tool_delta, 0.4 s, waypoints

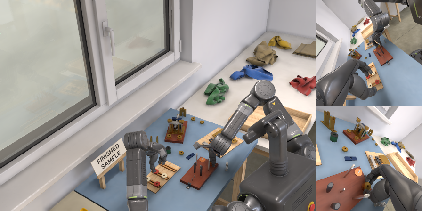R 220 1132 1242, -1 100 1, 5 -1 100, 19, tips 14 29 125, 24 63 126, 6 63 125, -10 41 57, -22 41 52. L -38 976 1056, 0 100 0, -55 0 -83, 39, tips 15 -20 125, 24 -74 125, 7 -74 126, -10 -40 66, -22 -39 59. Base. Camera 1167, -2 54 84, 100 4 0

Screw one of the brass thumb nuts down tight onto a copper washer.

R500500500500500513506t500498500i500504500m500503500r500499501l501500500 L501499500500500500501t500500500i500500500r500500499l500500500
